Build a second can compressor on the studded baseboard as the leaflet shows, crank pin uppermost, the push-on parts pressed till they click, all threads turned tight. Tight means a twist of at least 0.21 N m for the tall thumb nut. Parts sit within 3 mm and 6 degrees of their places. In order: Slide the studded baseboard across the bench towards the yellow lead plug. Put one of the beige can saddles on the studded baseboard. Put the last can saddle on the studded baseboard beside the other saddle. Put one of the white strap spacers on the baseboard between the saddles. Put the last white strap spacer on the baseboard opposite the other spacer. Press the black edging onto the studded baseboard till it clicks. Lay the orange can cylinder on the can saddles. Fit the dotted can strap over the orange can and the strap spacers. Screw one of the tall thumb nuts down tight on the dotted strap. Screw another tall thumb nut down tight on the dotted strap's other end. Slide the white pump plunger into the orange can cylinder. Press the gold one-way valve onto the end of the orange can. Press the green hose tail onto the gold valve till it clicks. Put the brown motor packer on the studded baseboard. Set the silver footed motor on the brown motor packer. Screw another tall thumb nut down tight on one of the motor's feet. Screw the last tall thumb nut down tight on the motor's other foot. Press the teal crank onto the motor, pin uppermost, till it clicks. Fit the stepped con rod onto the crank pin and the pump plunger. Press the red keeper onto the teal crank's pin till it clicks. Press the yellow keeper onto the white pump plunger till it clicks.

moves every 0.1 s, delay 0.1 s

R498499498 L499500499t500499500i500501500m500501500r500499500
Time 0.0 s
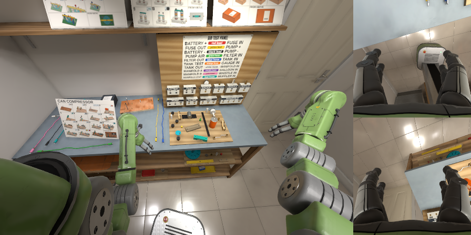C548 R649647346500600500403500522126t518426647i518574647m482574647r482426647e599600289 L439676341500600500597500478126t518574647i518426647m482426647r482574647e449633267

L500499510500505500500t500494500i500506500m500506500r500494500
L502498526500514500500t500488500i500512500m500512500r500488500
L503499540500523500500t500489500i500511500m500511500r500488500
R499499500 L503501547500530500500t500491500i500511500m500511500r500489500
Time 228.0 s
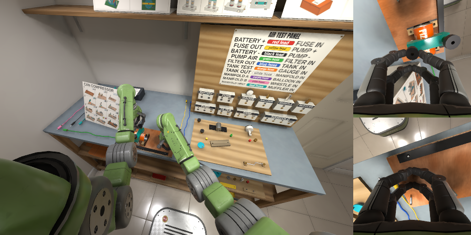C548 R483682347499600500413500548000t519496645i518505645m482505645r482496645e520628281 L434658375500600500439500421020t518518646i518482646m482495642r482505642e444617302

L508500504500559500500e503499502
L509500502500559500500t500484493i500524490m500510495r500488494e504500502
L509500500500559500500i499523490m500509495r500489494e504500500
L509500498500558500500t500485494i499522491m500509496r500490495e504501498
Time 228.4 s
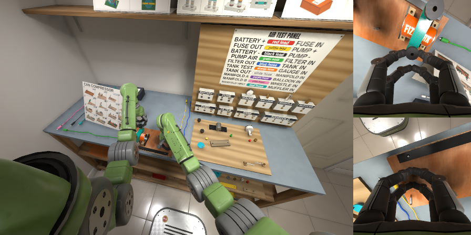C548 R483682347499600500413500548000t519496645i518505645m482505645r482496645e520628281 L437658377500600500400500494020t518518646i518482646m482495642r482506643e446617303

L508500496500558500500i499522491m500508496r500491495e504501496
Re501506497 L507500495500559500500i499522491e503501494
L506500493500559500500i499522491e503500493
L504500492500559500500i499522491r500491496e502500493
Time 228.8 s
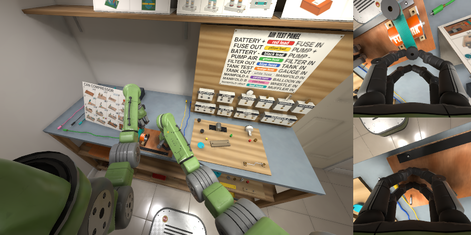C548 R483682347499600500413500548000t519496645i518505645m482505645r482496645e520628280 L441658375500600500430500571020t518518646i518482646m482494642r482506642e447617302

Re501503497 L502501492500558500500e501499491
L500500491500558500500e501500492
L499500491500556500500i499521492e500503494
L498501494500545500500e500504495
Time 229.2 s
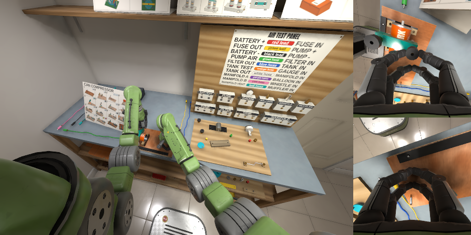C548 R483682347499600500413499548000t519496645i518505645m482505645r482496645e520628281 L442659372500600500508500600020t518518647i518482646m482494642r482506643e448618298

L498500496500530500500e500503497
L499500498500515500500e500501499
L500500500499505500500t500486494i499520492m500507496r500492496
L500500500
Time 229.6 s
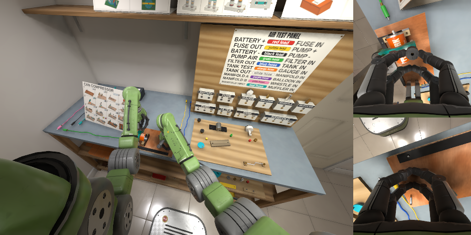C548 R483682347499600500413500548000t519496645i518505645m482505645r482496645e520628281 L441658370500600500553500585020t518518647i518482646m482494642r482506643e448619297

L500500500500500500500i499520492m500507497
Li499521491m500508496
Lt500485494i499522491m500509496r500491495
Lt500488496i499517494m500507497r500493497
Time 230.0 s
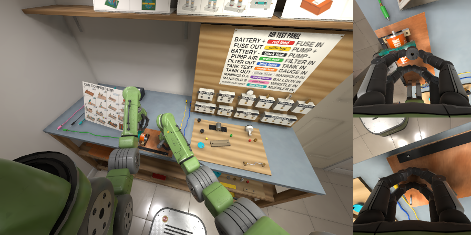C548 R483682347499600500413500548000t519496645i518505645m482505645r482496645e520628281 L441658370500600500554500584020t518518646i518482646m482494642r482505642e448619297

L500500500500498500500t500496499i500506498m500502499r500498499
L500500501500496500500t500501500i500499500m500499500r500501500
L501501501500491500500t500501500m500499500r500501500
L501501502500486500500t500502500i500498500m500498500r500502500
L501501504500477500500i500498500m500498500r500502500
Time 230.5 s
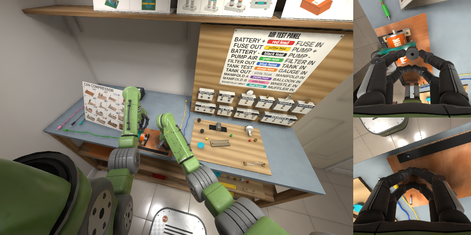C548 R483682347499600500413500548000t519496645i518505645m482505645r482496645e520628281 L441658370500600500548500588024t518520647i518480647m482492643r482507643e448618297

L501500505500468500500t500505500i500495500m500492501r500508501
L501500507500456500500m500489503r500512503
L500500508500447500500t500502500i500498500m500488503r500512503
L498500509500442500500r500509502
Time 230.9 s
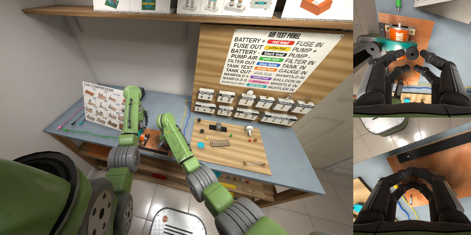C548 R483682347499600500413500548000t519496645i518505645m482505645r482496645e520628281 L442658372500600500504500600032t518525647i518476647m482486644r482514644e448615298

L496500508500442500500m500495501e498491506
L494500507500441500500m500497501r500503501
L493500506500441500500
L492499504500442500500
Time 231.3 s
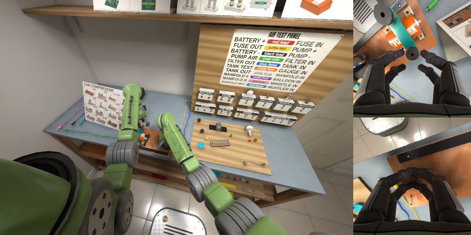C548 R483682347499600500413500548000t519496645i518505645m482505645r482496645e520628281 L440658375500600500427500569033t518525647i518476647m482478646r482522646e447610301

L492500503500442500500m500499500r500501500
L492500501500442500500
L491500499500441500500
L492500497500441500500
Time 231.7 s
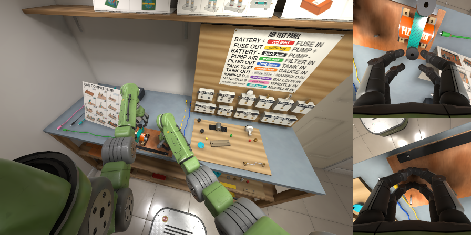C548 R483682347499600500413500548000t519496645i518505645m482505645r482496645e520628281 L437658377500600500400500491033t518525647i518476647m482476647r482524647e446605301

L493500495500442500500e498499495
L494500494500442501500e499501494
L495501493500441500500e499502494
L497500492500441500500e499501493
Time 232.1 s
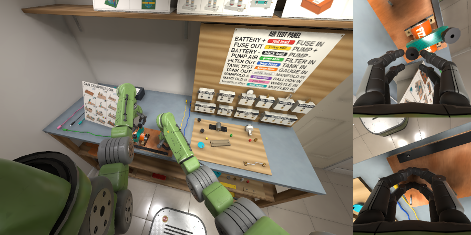C548 R483681347499600500412500548000t519496645i518505645m482505645r482496645e520628281 L434658375500600500442500418033t518525647i518476647m482476646r482524647e445603299

L498501491500442500500e500503492
L501500491500441500500e501503493
L503500492500441500500e501505493
Re501504497 L505500493500442500500e502507494
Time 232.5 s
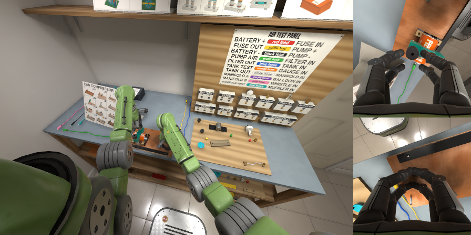C548 R483682347499600500412500548000t519496645i518505645m482505645r482496645e520628281 L433658371500600501524501403033t518525647i518476647m482476646r482524647e445604295

L506500493500442499500e502504494
L507501495500441499500e502502496
L508501496499441500500e503504498
L509500498499442500500e503501499
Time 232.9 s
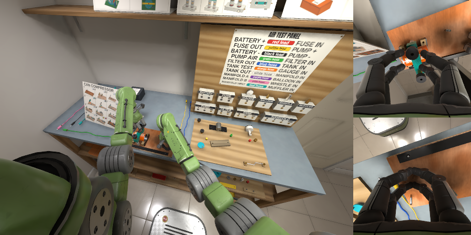C548 R483682348500600500413500548000t519496645i518505645m482505645r482496645e520628281 L436658368500600501589500455033t518525647i518476647m482476646r482524647e446606293

L509500500500444500500e503500499
L507500501500455500500e502498500
L504501501500470500500e501499501
L502500502500484500500
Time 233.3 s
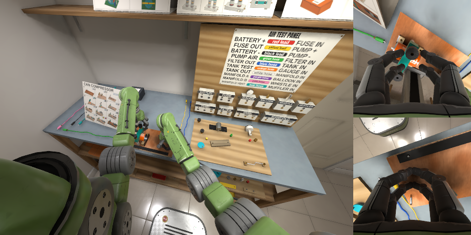C548 R483681347499600500412500548000t519496645i518505645m482505645r482496645e520628281 L439658368500600500595500530033t518525647i518476647m482476646r482524647e447606292

hold
L500500500
hold
Lt500496500i500503500m500503500r500497500
L500500500500501500500t500494500i500505500m500505500r500495500
